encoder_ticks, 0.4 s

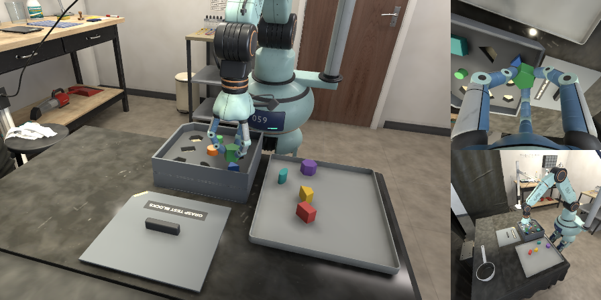R joints 2 26 105 2 40 8, 470 -14 907, 1 1 -100, 98 -20 0, 32, tips 0 -25 146, 20 12 145, -21 11 146. Torso joints 265. Base. Camera 1091 143 1280, -83 -23 -51, -29 96 3
2072,2346,3241,2068,2506,2140,32,0,-25,146,20,12,145,-21,11,146,265,0,0,2048

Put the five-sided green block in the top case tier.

2207,2361,3226,2082,2511,1872,17,0,-16,142,11,6,141,-10,4,141,265,0,0,2048
